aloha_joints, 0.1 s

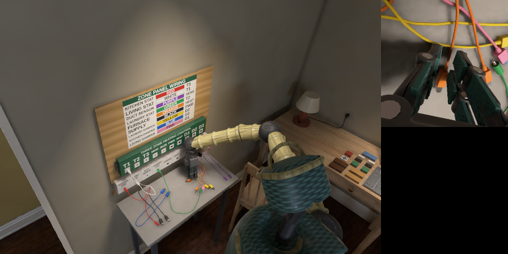R joints 100 14 54 78 -59 -70 -44, 785 3 34, -26 -2 -97, -96 -7 26, 19. Torso joints 678. Camera -235 454 1332, 72 -29 -63, -34 -94 5
[1.738, 0.247, 0.939, 1.359, -1.034, -1.217, -0.768, 0.17, 0.678]

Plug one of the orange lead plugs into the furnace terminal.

[1.732, 0.250, 0.945, 1.359, -1.042, -1.219, -0.765, 0.17, 0.677]
